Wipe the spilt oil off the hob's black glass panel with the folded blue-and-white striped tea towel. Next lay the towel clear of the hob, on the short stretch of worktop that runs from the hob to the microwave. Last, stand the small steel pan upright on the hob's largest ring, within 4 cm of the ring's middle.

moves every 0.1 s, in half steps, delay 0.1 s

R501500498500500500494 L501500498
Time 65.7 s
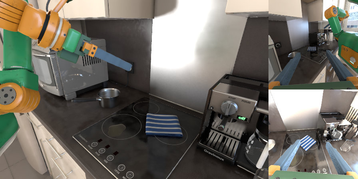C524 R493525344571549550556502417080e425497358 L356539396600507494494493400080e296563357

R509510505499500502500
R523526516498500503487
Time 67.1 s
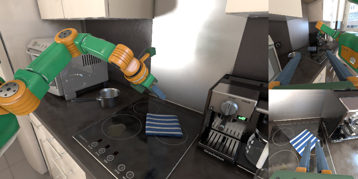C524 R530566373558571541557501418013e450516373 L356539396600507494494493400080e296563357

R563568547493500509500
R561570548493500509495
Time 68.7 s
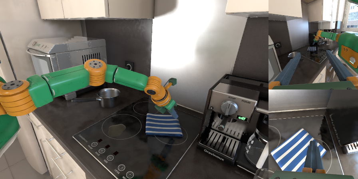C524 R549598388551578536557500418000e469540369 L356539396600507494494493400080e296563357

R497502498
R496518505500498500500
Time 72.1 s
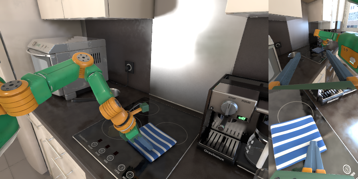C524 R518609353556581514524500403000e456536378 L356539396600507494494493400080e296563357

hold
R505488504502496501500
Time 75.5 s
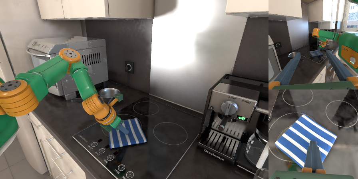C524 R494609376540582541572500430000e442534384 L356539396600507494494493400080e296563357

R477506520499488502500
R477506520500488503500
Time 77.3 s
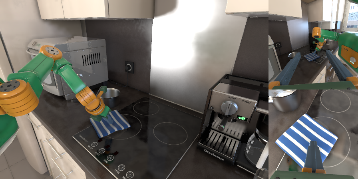C524 R475609393523583550591500458000e425531385 L356539396600507494494493400080e296563357

hold
R506490502500496500500
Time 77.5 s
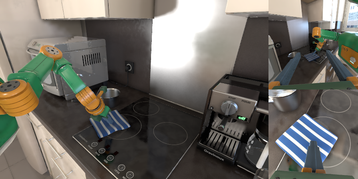C524 R475609393523583550591500458000e425531385 L356539396600507494494493400080e296563357

R513478503500488500500
R527480501502476501500
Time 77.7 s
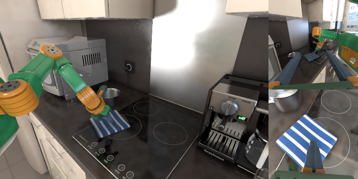C524 R475608394522583551592500460000e425530384 L356539396600507494494493400080e296563357

R541492496502468501500e575504498
R545500495502466501500
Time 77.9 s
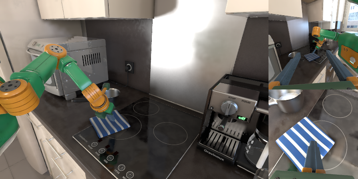C524 R478606394516583553595500470000e429530384 L355539397600507494494493400080e296563357

R541504496503468500500
R525516497501478498500
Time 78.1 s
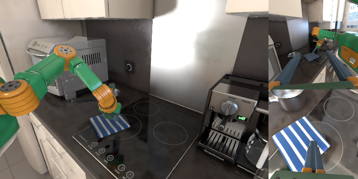C524 R483606394509583555598501482000e438531384 L356539396600507494494493400080e296563357

R510526497501490498500
R491518498501496498500
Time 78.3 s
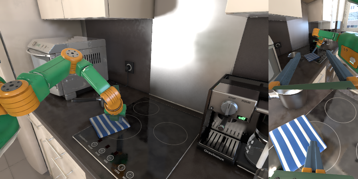C524 R486608394505583556599501489000e444533383 L356539396600507494494493400080e296563357

R478506496501496498500
R468506495499494502500
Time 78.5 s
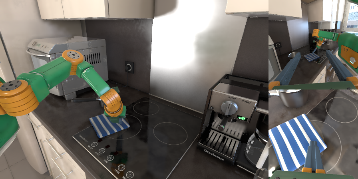C524 R485609393505582556600500491000e445535383 L356539396600507494494493400080e296563357

R462506496499492502500
R455506495499490502500
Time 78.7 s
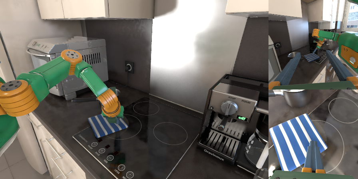C524 R482609393504582557600500493000e443535383 L356539396600507494494493400080e296563357

R451506495499488502500 L498500499
R448506495498486503500
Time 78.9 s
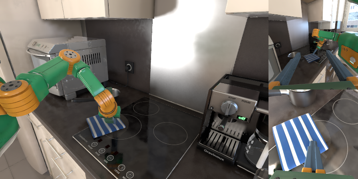C524 R478609392502582557600499497000e441534384 L356539396600507494494493400080e296563357

R451506495498486503500
R452506496498486503500e480496502
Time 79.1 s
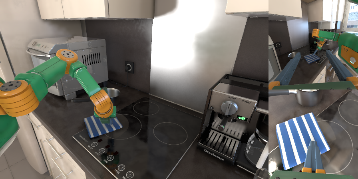C524 R473609392500582557600499501000e439534384 L356539396600507494494493400080e296563357

R452506496499486502500e478496503
R451506497499484502500e479498501
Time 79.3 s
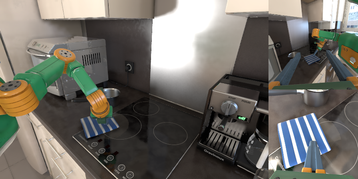C524 R468609392497583556600499506000e437534385 L356539396600507494494493400080e296563357

R450506499498482503500
R450506502498482503500
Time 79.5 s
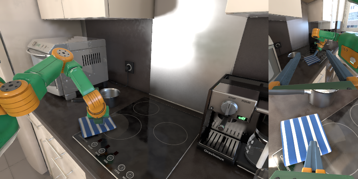C524 R464609392494583556599499512000e434533385 L356539396600507494494493400080e296563357

R449506506499480504500
R451506510500480503500
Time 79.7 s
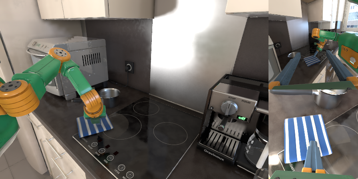C524 R460609392490583555598499518000e432533385 L356539396600507494494493400080e296563357

R453506514499480502500
R455506518499480502500
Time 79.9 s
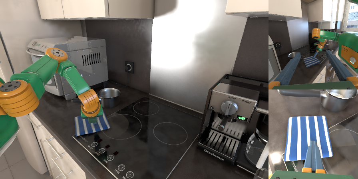C524 R455609393487583555597499525000e429533385 L356539396600507494494493400080e296563357

R456506521499480502500
R459506524499480502500
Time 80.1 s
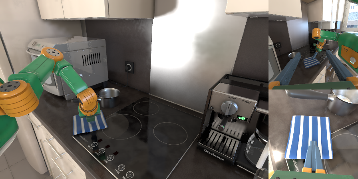C524 R451609395483583553595499532000e425533385 L356539396600507494494494400080e296563357

R459510526498482503500
R463508527499482502500
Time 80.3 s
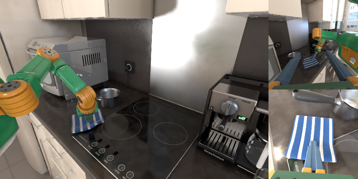C524 R446610398479583551592500539000e422532385 L356539396600507494494493400080e296563357

R467504522502482501500
R468500518502484501500
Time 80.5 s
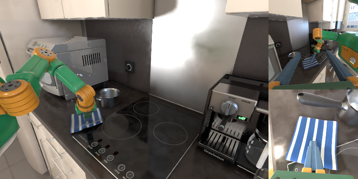C524 R442610401475583549589500545000e418533384 L356539397600507494494493400080e296563357

R467500520502486501500
R467502522500486500500
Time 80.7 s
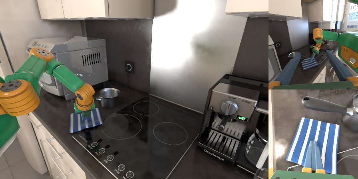C524 R439610403472583548587500550000e416532383 L356539396600507494494493400080e296563357

R466502524500484500500
R466504524502484501500e487498495
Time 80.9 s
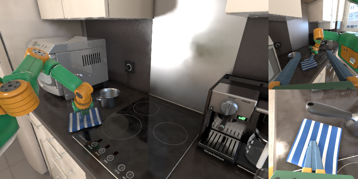C524 R435610406470583546584500554000e413532383 L356539396600507494494493400080e296563357

R467506525502486501500e487496495
R469506524500488500500e492492494
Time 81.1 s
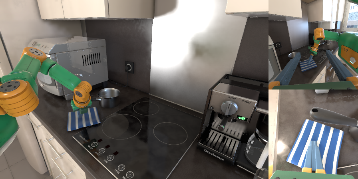C524 R432610408467583545581500559000e411532382 L356539396600507494494493400080e296563357

R471506523500488500500e494488495
R480506515e501492498
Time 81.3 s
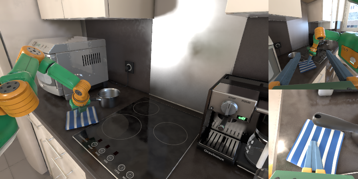C524 R429610410465583543578500562000e410531381 L356539395600507494494494400080e296563357

R491506508
hold
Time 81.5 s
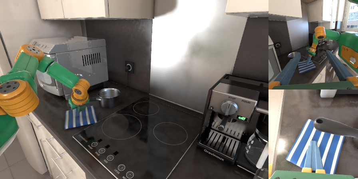C524 R427610412464583543577500564000e409529381 L356539396600507494494493400080e296563357

hold
hold
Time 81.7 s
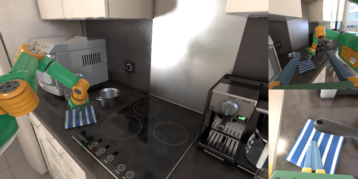C524 R427610412464583543577500564000e409529381 L356539396600507494494493400080e296563357

R507490498500502500500
R518476494500506500500
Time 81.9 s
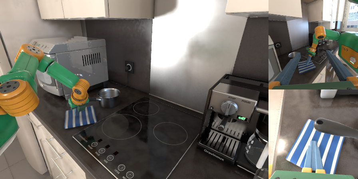C524 R427610412464583543577500564000e409529381 L356539396600507494494493400080e296563357

R542478482500516500500
R565492472500524500500
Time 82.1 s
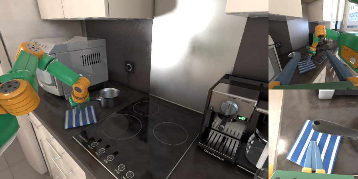C524 R429607411466583544579500562000e409528380 L356539397600507494494493400080e296563357

R569504470500526500500
R563510475500524500500
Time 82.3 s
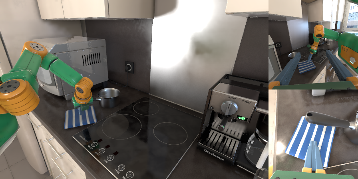C524 R437607408470583547584500554000e413527381 L356539396600507494494493400080e296563357

R540520485498514499500
R514524495
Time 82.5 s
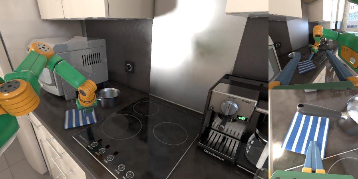C524 R443608406473583549588500547000e418528383 L356539396600507494494493400080e296563357

R493518502498498499500
R481506505500494500500e490496497
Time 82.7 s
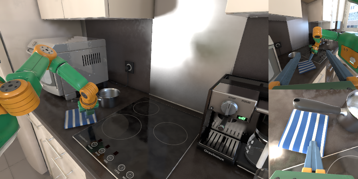C524 R443610406474583549588500547000e419530384 L356539396600507494494493400080e296563357

R471508511500490500500
R469508517500488500500
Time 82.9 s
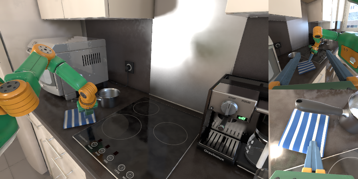C524 R441610406473583548587500549000e419530383 L356539395600507494494494400080e296563357

R468508518499488502500
R468508518499488502500
